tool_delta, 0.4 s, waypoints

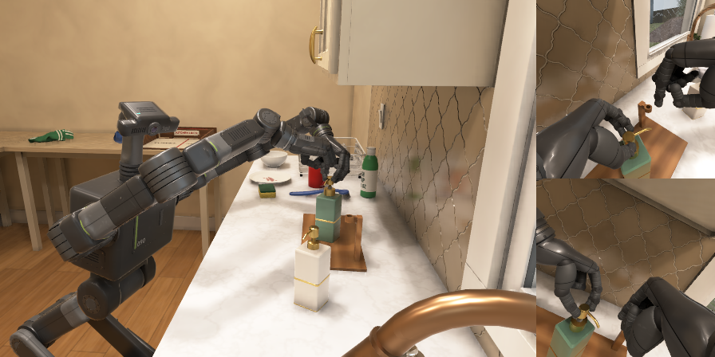R 162 297 1060, 40 90 20, 92 -37 -13, 0, tips 21 44 81, 17 47 124, 6 43 74, -10 41 66, -22 39 60. L 188 339 1134, -23 87 -44, -83 7 56, 14, tips 15 -32 124, 24 -61 126, 6 -61 125, -10 -43 56, -22 -42 51. Base. Camera 546, 0 29 96, 100 0 0

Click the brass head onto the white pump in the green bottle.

R465444456500500500500t500500500i500500500m500500500r500500500l500500500 L501502500507502504486t501492498i499505499m499504499r500500500l500500500 B500500500
